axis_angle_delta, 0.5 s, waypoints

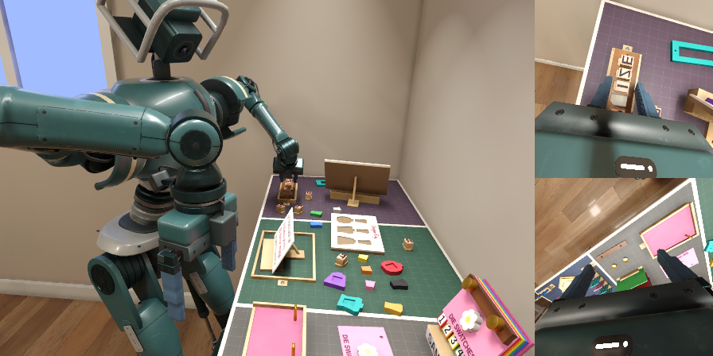R 376 -339 1051, 0 0 -100, 0 100 0, 110. L 121 556 868, -23 60 -77, 94 34 -1, 41. Base. Camera 642 -680 1364, -42 84 -34, 90 45 0

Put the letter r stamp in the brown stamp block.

right position: 0.0 0.0 -0.1
left position: 5.9 -5.3 2.8; rotation: -0.32 -0.06 -0.95 12.8
base: -0.1 0.0 0.0
